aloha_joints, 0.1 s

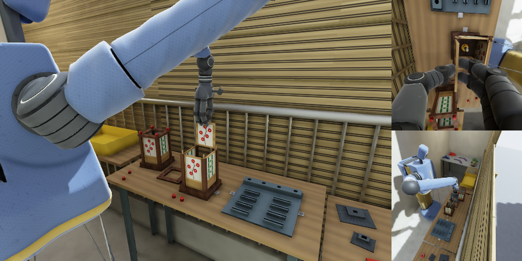R joints 125 28 -116 115 -70 27 -18, 665 -92 317, -4 0 -100, -98 -20 4, 0, tips 0 -12 176, 15 10 178, -15 11 177. Torso joints 663. Base. Camera -55 -762 595, 67 68 -31, 70 -71 -4
[2.190, 0.496, -2.022, 2.001, -1.229, 0.474, -0.312, 0.00, 0.000, -0.012, 0.176, 0.015, 0.010, 0.178, -0.015, 0.011, 0.177, 0.663, 0.000, 0.000, 0.000]

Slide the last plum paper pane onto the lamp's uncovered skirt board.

[2.186, 0.497, -2.023, 2.004, -1.227, 0.468, -0.311, 0.00, 0.000, 0.001, 0.170, 0.015, 0.000, 0.173, -0.015, 0.001, 0.173, 0.663, 0.000, 0.000, -0.001]
